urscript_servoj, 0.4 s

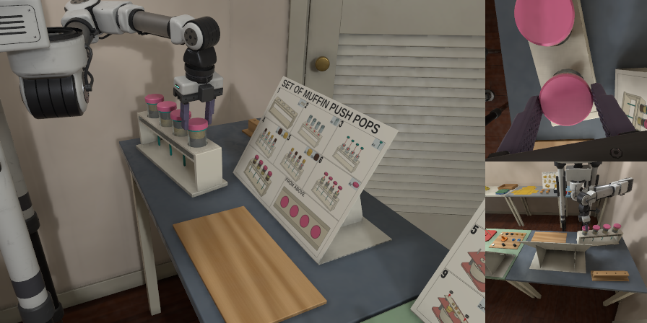R joints -74 103 80 138 78 97 19, 548 57 180, -2 19 -98, 99 11 0, 56. Torso joints 601. Base. Camera 187 -840 550, 43 78 -45, 88 -48 0
servoj([-1.2913, 1.8026, 1.4009, 2.4100, 1.3534, 1.6922, 0.3332])
rq_move(126)
set_torso([0.601])
set_base([0.000, 0.000, 0.0000])

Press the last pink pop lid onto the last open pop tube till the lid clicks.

servoj([-1.2880, 1.7902, 1.4357, 2.4164, 1.3840, 1.6770, 0.3289])
rq_move(148)
set_base([0.000, 0.000, -0.0001])
